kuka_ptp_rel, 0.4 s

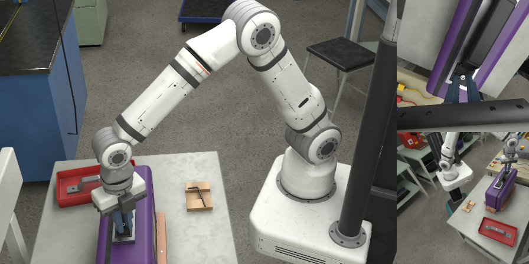R joints -49 26 102 0 52 -100, 402 395 973, 0 0 -100, -52 -85 0, 13. Torso joints 479. Base. Camera -68 1035 1793, 32 -74 -59, -92 -39 -2

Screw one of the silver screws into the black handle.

PTP_REL {A1 0.44, A2 -0.74, A3 1.19, A4 0.19, A5 -0.78, A6 -48.31}
GRIP(0.0)
